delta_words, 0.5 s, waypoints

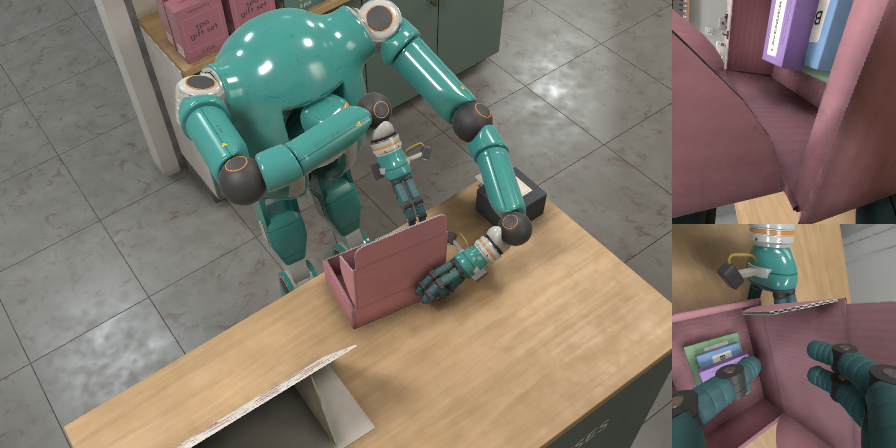R 63 1250 1029, 30 78 -56, 21 -62 -76, 37, tips 0 -28 145, 12 26 147, -12 27 147. L 89 1413 942, -81 42 -40, 30 90 32, 20, tips 0 19 145, 12 -18 147, -12 -18 147. Base. Camera 1459, -6 77 63, 100 8 0

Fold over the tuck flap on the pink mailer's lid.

R right 13 up 111 near 44 tipnear 7 ccw 3 tipleft 2 close 1t500499500i500501500m500500500 L right 1 away 1 close 1t500499500i500500500m500500500 B500500500
